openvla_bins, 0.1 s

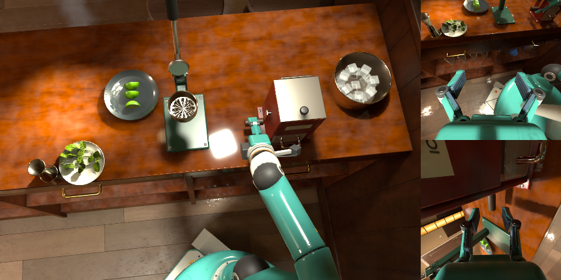R 120 -28 1094, -6 -50 87, 5 86 50, 46. L -241 356 892, 17 -60 78, 98 15 -10, 96. Camera 2132, 2 -28 -96

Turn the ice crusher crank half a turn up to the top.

127 122 138 127 134 133 122 128 128 128 128 128 128 255
